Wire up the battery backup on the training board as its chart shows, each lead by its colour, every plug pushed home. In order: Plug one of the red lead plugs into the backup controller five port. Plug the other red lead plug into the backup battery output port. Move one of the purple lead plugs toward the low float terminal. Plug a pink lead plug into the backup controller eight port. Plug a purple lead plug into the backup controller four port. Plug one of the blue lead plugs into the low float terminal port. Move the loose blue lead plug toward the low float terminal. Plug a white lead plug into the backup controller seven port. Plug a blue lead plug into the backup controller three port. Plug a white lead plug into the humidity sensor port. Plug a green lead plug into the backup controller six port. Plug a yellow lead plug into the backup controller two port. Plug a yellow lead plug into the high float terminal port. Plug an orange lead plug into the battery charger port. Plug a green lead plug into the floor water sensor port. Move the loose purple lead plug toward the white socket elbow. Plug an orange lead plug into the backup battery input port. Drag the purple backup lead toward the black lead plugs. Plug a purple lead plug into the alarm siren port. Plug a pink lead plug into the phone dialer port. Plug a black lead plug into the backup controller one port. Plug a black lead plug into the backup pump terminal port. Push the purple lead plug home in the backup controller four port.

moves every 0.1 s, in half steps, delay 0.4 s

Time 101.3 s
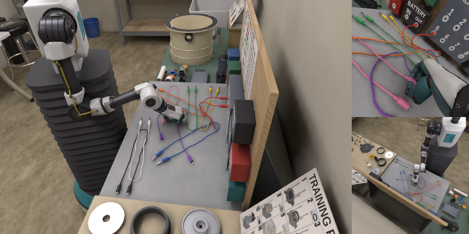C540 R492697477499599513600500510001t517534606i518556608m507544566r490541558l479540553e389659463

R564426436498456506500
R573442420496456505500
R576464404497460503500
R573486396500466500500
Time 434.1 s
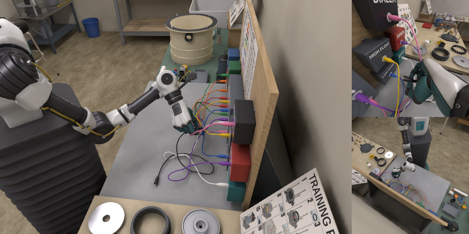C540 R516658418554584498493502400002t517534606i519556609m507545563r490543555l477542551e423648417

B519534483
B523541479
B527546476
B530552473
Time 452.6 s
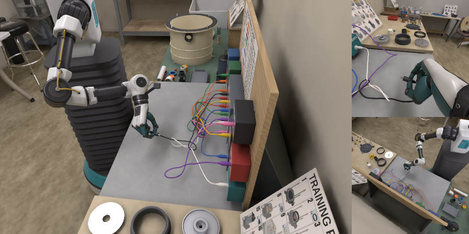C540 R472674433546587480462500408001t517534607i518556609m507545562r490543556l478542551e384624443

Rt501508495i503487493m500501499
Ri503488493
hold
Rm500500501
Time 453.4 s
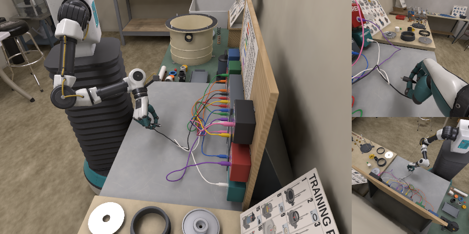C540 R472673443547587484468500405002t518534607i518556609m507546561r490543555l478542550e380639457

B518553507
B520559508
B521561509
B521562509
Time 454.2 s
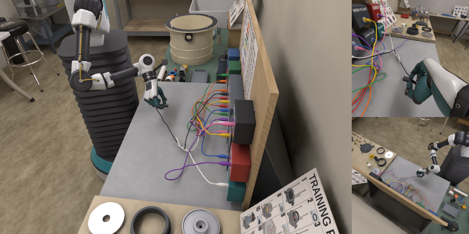C540 R481673480548586485471499404002t517534607i518556609m507546562r490543555l478542550e388640488

B504514502
hold
hold
hold
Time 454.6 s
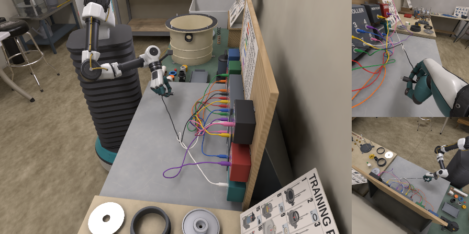C540 R486673502548587486473499404002t517534607i518556609m507546562r490543555l478542550e393639509

hold
hold
hold
hold
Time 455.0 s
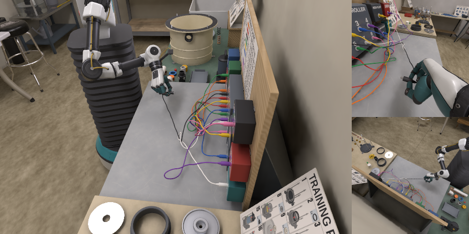C540 R487674503548587487473500404002t517534607i518556609m507546563r490543555l478542550e394639512

hold
hold
hold
hold
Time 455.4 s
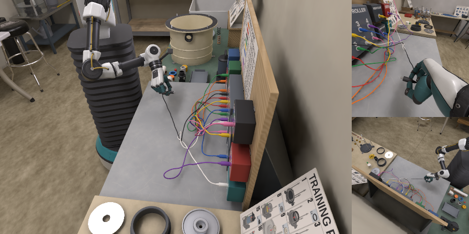C540 R487673504548587486473500404002t517534607i518556609m507546563r490543555l478542550e394639513

hold
hold
hold
hold
hold
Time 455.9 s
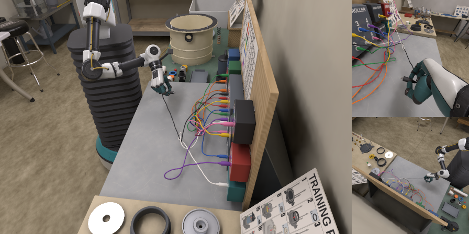C540 R486673504548587486473500404002t517534607i518556610m507546563r490543555l478542550e394639513

hold
R500492518500496500500
R498488536500492500500
R499486550500488500500
R502484555500488500500
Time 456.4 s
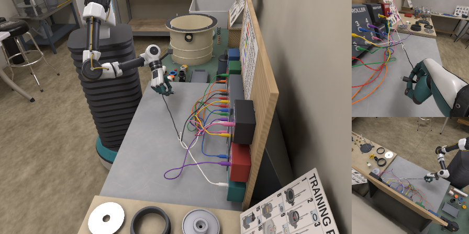C540 R486673504548587486473500404002t517534607i518556610m507546563r490543555l478542550e394639513

R507482559500486500500
R513482564500484500500i503486491r500500501
R521482564500482500500i503487492
R528482562500482500500
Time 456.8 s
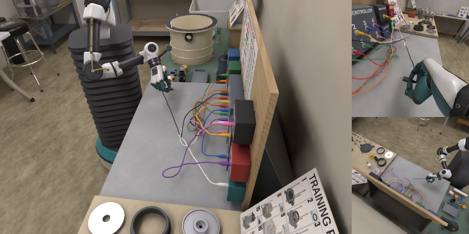C540 R486671510549587489479500402002t517534607i518556610m507546563r490543555l478542550e392644518

R534482559500484500500
R536484553500486500500
R534486546500488500500
R529488536500490500500
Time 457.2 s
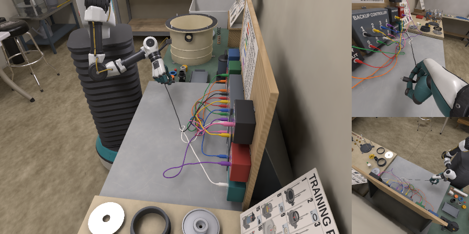C540 R489668523550587495491500400002t517534607i518556609m507546563r490543556l478542550e393653535

R519490524
hold
hold
hold
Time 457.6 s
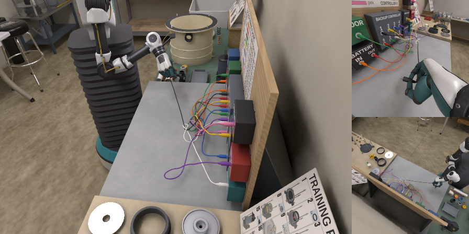C540 R496665533549587500500500400002t517534607i518556609m507546563r490543556l478542550e399658551

hold
R520484499501500498500
R545468497
R578454499500502497500t502509495
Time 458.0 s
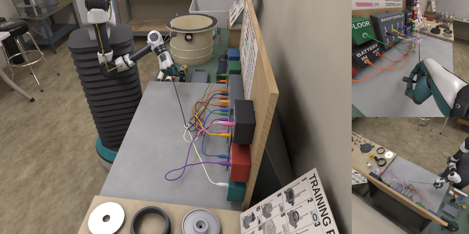C540 R497665535550587501502500400002t517534607i518556609m507546563r490543556l478542550e401659555

R604452506498508496500t502508495
R620460518494516495500
R621474529493520496500t502510494i503485491
R619482540494520498500t502512493i504484489
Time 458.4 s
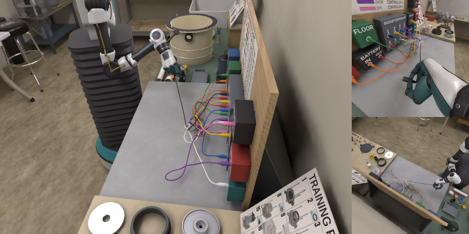C540 R503661534550586502502501400002t517534607i518556609m507546563r490543556l478542550e406659553

R618484545498518496500t502514491i504482487
R610494538503512497500t502516490i504480486
R599504523505504497500t503518489i505479484
R577512509t503519488i505478483
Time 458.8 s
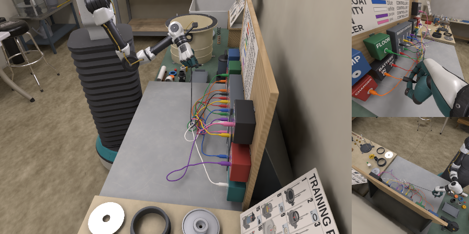C540 R527654538552585493491497400002t517534607i519556609m507546563r490543556l478542550e431655563

R548516500
R521510500
R506502502
hold
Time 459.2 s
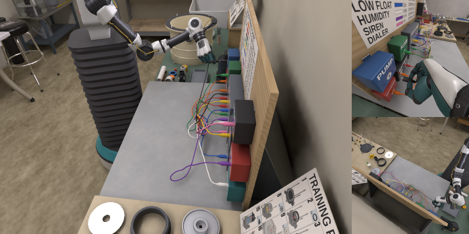C540 R549654544552585491484499401002t517534607i519556609m507546563r490543556l478542550e452644573

Rt503515491i504481487r500500499
Rt502511494i503485491m500500499r500501499
Rt502508495i503487492
R499496502500502503500
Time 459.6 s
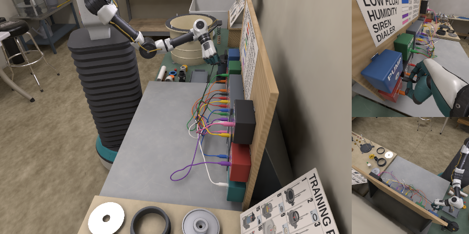C540 R554657544553584491484500401002t517534607i519556609m507546563r490543556l478542550e456641573

R499494502502510510500
R502490501502516515500t502509495m500500501
R503490503503518518500t502511493i503485490r500499500
R503492503502514515500t502509495i503486492
R500494503501508508500t502511493i503485490
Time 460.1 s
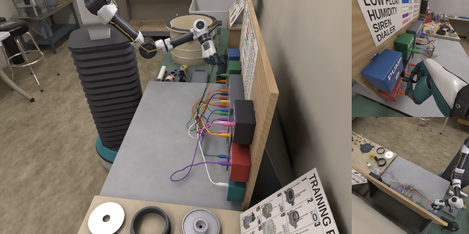C540 R554657544552585491484500401002t517534607i518556609m507546562r490544555l478542550e456641573

hold
Rt502509495i503487492
Rt502508495i502487492
hold
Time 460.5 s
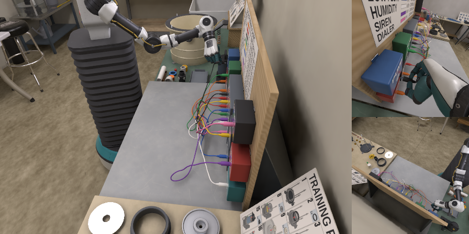C540 R555656544541590488473499404002t517534607i519556609m507546563r490543555l478542550e464633575

hold
R500494503
R502492504
R505492504t502509495
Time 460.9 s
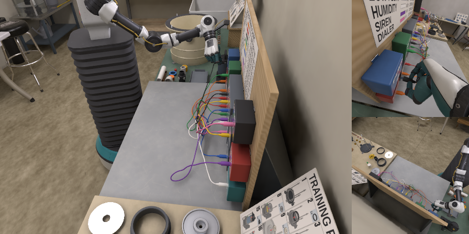C540 R555656543540591487473499404002t517534607i518556609m507546563r490543555l478542550e464633575

R506494502t502508495
R504496501
R504496501
R504496501
R504494501t502509495
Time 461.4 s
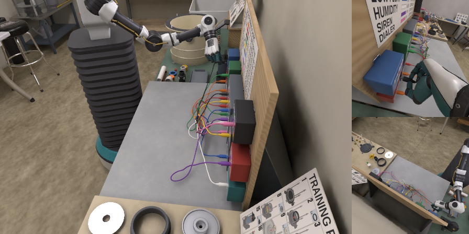C540 R555656544540591487473499404002t517534607i518556609m507546563r490543555l478542550e465632575

Ri503486491
R503496500t502512493i503484489
Rt503514492i504482488
R502496501t503516490i504481486
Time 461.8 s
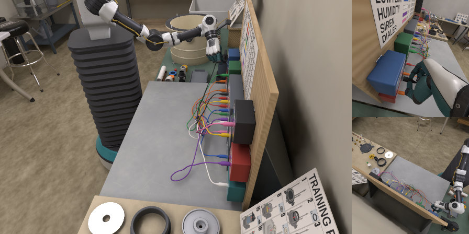C540 R557656544540591487472499404002t517534607i518556609m507546563r490543555l478542550e466631575

R499496502t503518489i504479484
hold
hold
hold
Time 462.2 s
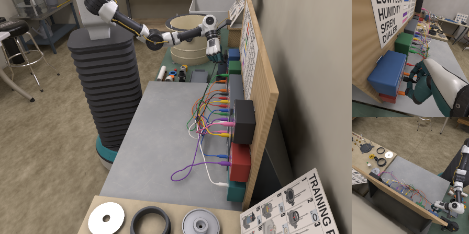C540 R557656543540591487472499404002t517534607i519556609m507546563r490543555l478542550e466630575

hold
hold
R499494504t504519488i505478483
R502494507
R506494505
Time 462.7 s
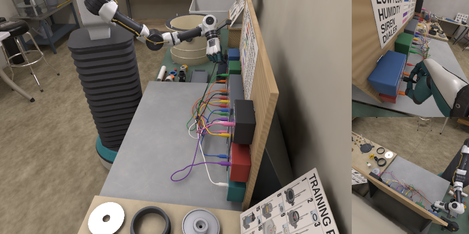C540 R557655543540591487473499404002t517534607i519556609m507546563r490543555l478542550e466630575

R511494502
R516494500
R521494500
R524494500
R527494500
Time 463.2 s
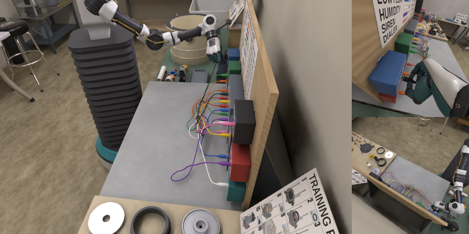C540 R557655544540591487472498404002t517534607i518556609m507546563r490543555l478542550e467630575

hold
R517494502
hold
hold
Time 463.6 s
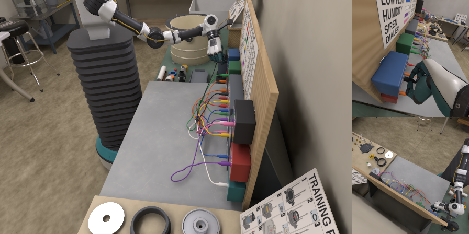C540 R559655543540591487472498404002t516534606i518556609m507546563r490543555l478542550e469627575

R506496502t503510495i503487493
R497496503500500500500t501500500i500499500
R495496503t500498500i500502500
R493496505t500496500i500504500
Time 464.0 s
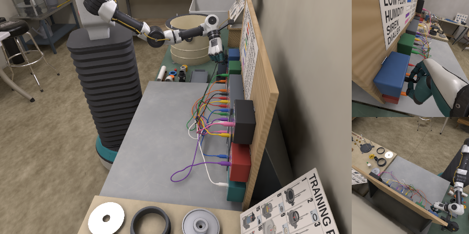C540 R560655543540591487472499404001t514535606i518557610m507546563r490543555l478542550e469627575

R490494505t500490500i499512498m500499503r500499502l500499501
R485488505499500502500t501492501i499511497m500498507r500498506l500499503
R473474500t502497500m500498507r500499504l501498506
R460458491497498500500i500501500m500499507r500497504l501499504
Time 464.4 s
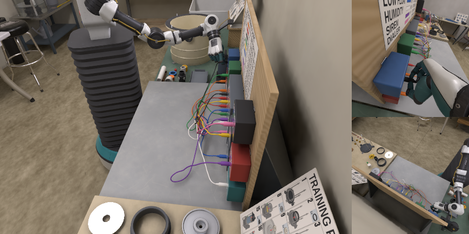C540 R560655543540591487472499404005t515533606i518560610m507546563r490543555l478542550e468628575

R445448465494498498500i500498500m499500505r500499505l501498504
R436450436491496498500t501500500l501499503
R440466408490496499500r500501503
R449484391490496499500i500499500m500500501r500500502l500500502
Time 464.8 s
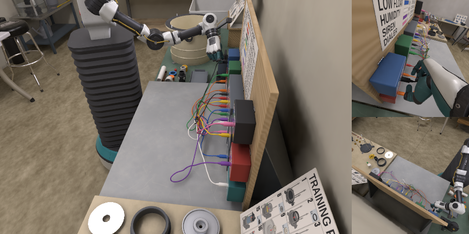C540 R556652543540591487472498404016t516526607i517570607m507543570r490541560l478540555e467630575

R457498382491496498500
R464506380491496498500l500500501
R468508382491496498500
R468508382491496498500
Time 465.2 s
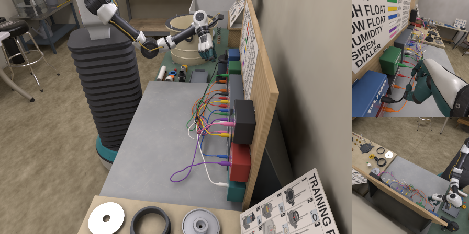C540 R545644529541589483475493403014t517526607i517568607m506543573r490540565l479539558e460638566

R467508380490496496500
R467510380490496496500
R467510380491494498500
R467510380491494498500
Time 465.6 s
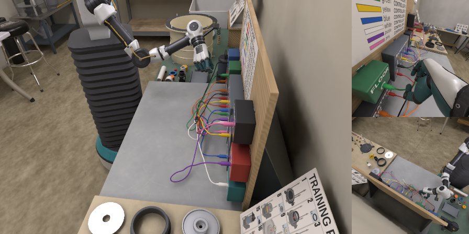C540 R538646503543588479478488403014t517526607i517568608m506543574r490540566l479539559e451641544

R467508380491496498500
R470510383491496498500
R477512381491496498500
R487518382491496498500
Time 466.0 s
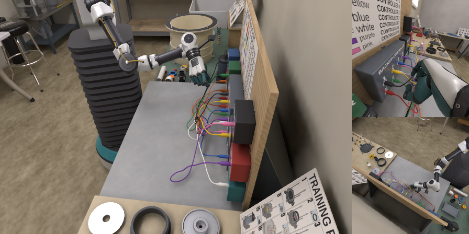C540 R532649478546586476482482403014t517526607i517568608m506543574r490540566l479539559e439637522

R506520396493496496500
R522524418494496498500
R532522451496498499500
R533518478
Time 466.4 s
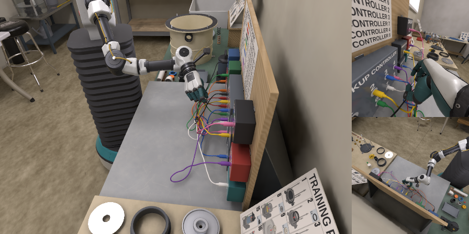C540 R527652453548583472484477404014t517526607i517568608m506543574r490540566l479539559e429627505

R522508496
hold
R500496506
hold
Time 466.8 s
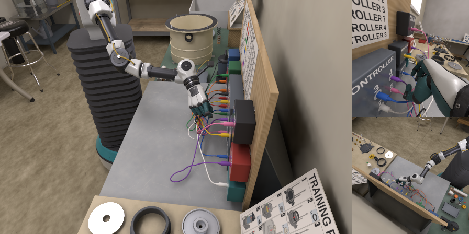C540 R532657437550582471486474404014t517526607i517568608m506543574r490540566l479539559e435625507

hold
R498496506 B500499500
R498496509 B499498500
R499496510 B498496500
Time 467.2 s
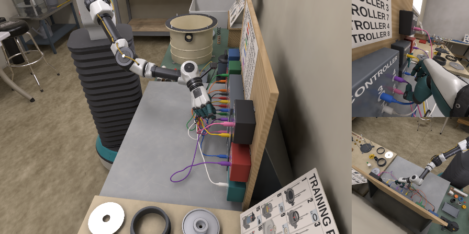C540 R534658437550582470486474404014t517526607i517568608m506543574r490540566l479539559e440626510

R499496513 B498494500
R500496516 B497493500
R501498520 B497491500
R501496523 B496490500
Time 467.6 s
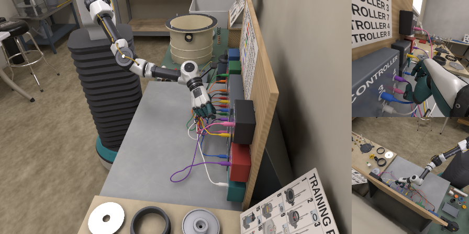C540 R534658438550582470486474405014t517526607i517568608m506543574r490540566l479539559e440626510

R503494527 B496488500
R502496528 B495488500
R502494531 B495486500
R502496531 B495486500
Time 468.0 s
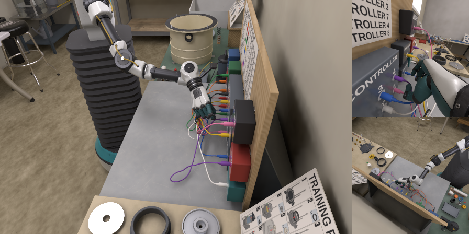C540 R534658437550582470486474405014t517526607i517568608m506543574r490540566l479539559e439627508

R505496534 B494485500
R504498535 B494484500
R504496535 B494483501
R502496534 B494484501
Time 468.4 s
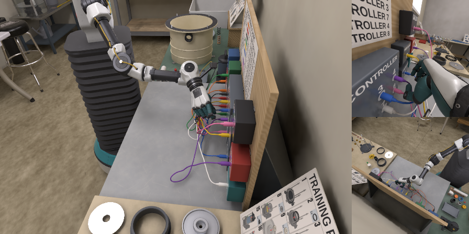C540 R534658437550582470486474405014t517526607i517568608m506543574r490540566l479539559e437629504

R505496537 B494484500
R502496537 B494484500
R505496537 B494484500
R506496532 B494485500
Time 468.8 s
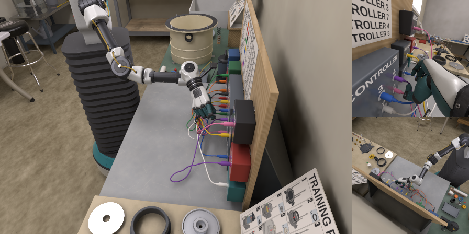C540 R535659437550582470486474405014t517526607i517568608m506543574r490540566l479539559e436632498

R505496531 B494485500
R502496531 B495486500
R502494528 B495487500
R502496525 B496489500
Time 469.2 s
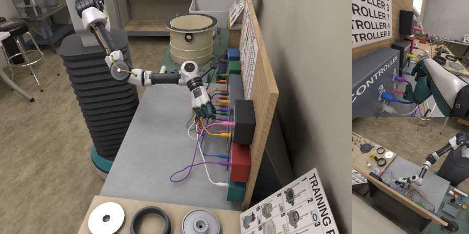C540 R535658437550582470486474405014t517526607i517568608m506543574r490540566l479539559e435634495

R501496523 B496490500
R501496520 B497491500
R503496518 B497492500
R501496511 B498494500
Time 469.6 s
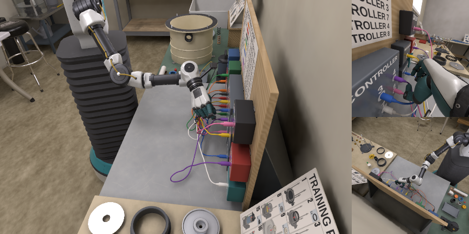C540 R534658437550582470486474405014t517526607i517568608m506543574r490540566l479539559e435636492

R501496508 B498496500
R499496507
hold
hold
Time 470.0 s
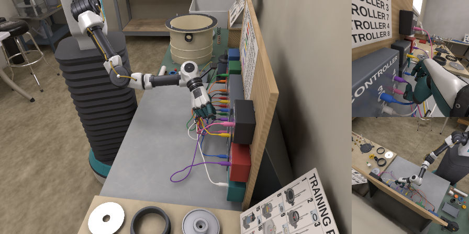C540 R534659437550582470486474405014t517526607i517568608m506543574r490540566l479539559e435637490

hold
hold
hold
hold
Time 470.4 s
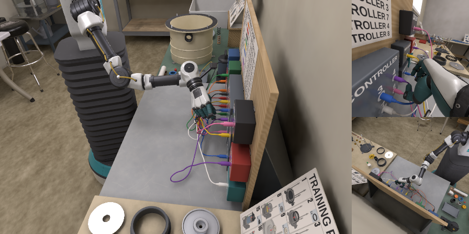C540 R534658437550582470486474405014t517526607i517568608m506543574r490540566l479539559e435637490

hold
R503496500511500499500
R507498498523502499500
R514498493530502499500
R518502495530500499500
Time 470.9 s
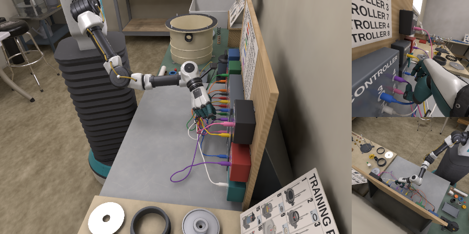C540 R534659437550582470486474404014t517526607i517568608m506543574r490540566l479539559e435637490

R521500494525500498500
R520504496517500499500
R517506499508500499500
R514510502
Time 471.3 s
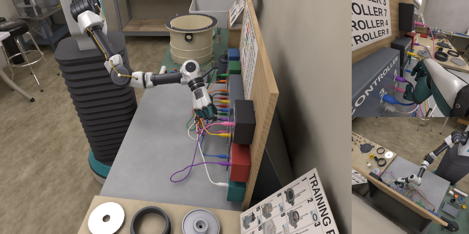C540 R536659437550585481485486402014t517526607i517568608m506543574r490540566l479539559e437635488

R507508501
R503506500
R499504502
R497502503
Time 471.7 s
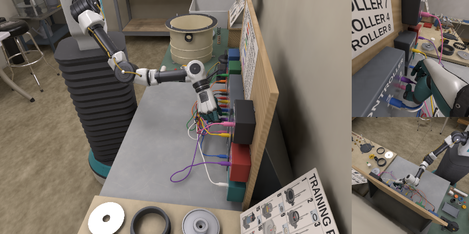C540 R541661436550586492485500401014t517526607i517568608m506543574r490540566l479539559e443631489

R496500502
hold
hold
R499496502
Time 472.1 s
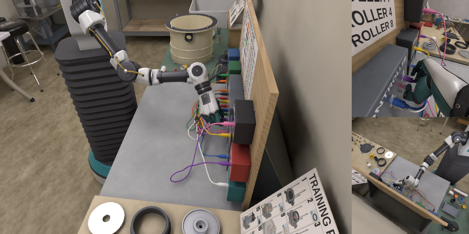C540 R542663436550586492485500401014t517526607i517568608m506543574r490540566l479539559e445631491

hold
Rt500505500i500495500
hold
Ri500495500
Ri500495500
Rt500501500i500495500
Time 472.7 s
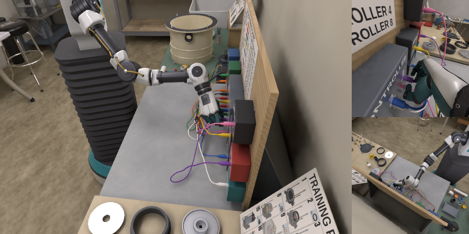C540 R542664436550586492485500401014t517526607i517568608m506543574r490540566l479539559e445631491

Rt500502500i500495500
Rt501503500i501495500
Rt500504500i500497500
Rt501506497i502493496m500500499r500501499l500500499
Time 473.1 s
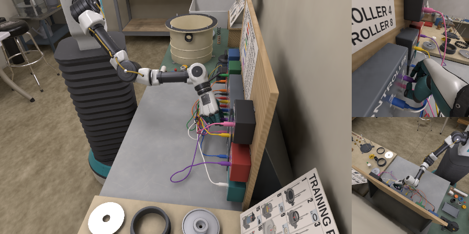C540 R542664436550586492485500401006t517531607i518562608m506543574r490540566l479539559e445631491

Rt502513492i503486491m500500497r500500497l500500498
Rt502519488i504481486l501500497
Rt502518489i504482488m500500497r500500497l501501497
Rt502519489i504481488m500500497r500500497
Rm500500497l500501498
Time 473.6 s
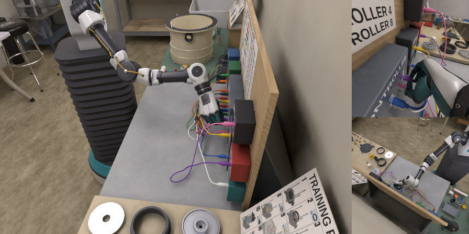C540 R542664436550586492485500401002t518534607i519558608m506543573r490540565l479539559e445631491

Rm500500497r500500497l500500498
hold
Ri504481487m500500497r499500497l500501498
R496494502
